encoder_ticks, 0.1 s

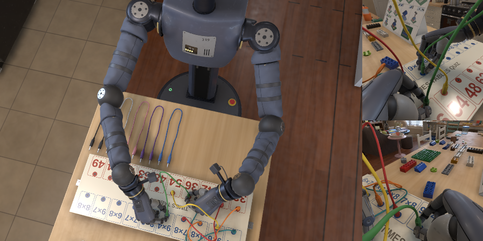R joints 72 10 -53 50 74 -55 25, 729 18 56, -13 58 -81, 97 23 1, 0, tips 16 38 124, 16 58 125, 7 44 65, -10 40 58, -21 40 52. L joints 55 20 -25 74 68 -78 14, 651 87 57, -22 -55 -81, -92 38 -2, 0, tips 15 -37 124, 17 -57 126, 7 -44 67, -10 -41 60, -21 -40 54. Torso joints 645. Base. Camera 854 121 1291, -36 -10 -93, -23 97 -1
2871,2167,1440,2620,2892,1417,2332,0,16,38,124,16,58,125,7,44,65,-10,40,58,-21,40,52,2669,2273,1758,2890,2821,1163,2209,0,15,-37,124,17,-57,126,7,-44,67,-10,-41,60,-21,-40,54,645,0,0,2048

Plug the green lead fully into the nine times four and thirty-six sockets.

2861,2159,1438,2603,2891,1422,2320,0,19,64,112,21,30,112,7,45,63,-10,41,57,-21,41,51,2658,2271,1753,2879,2816,1170,2200,0,19,-66,109,22,-27,110,6,-44,64,-10,-42,58,-21,-41,52,644,0,0,2048
